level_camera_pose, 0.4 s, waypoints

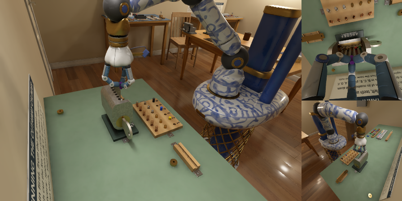R -85 319 532, 1 100 0, -18 1 -98, 6, tips 0 -11 132, 10 6 131, -9 5 132. Base. Camera 514, 4 58 82, 100 -7 0
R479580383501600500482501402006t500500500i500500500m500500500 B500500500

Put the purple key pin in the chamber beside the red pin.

R475583381500600500481500402000t500506496i491496494m509494493
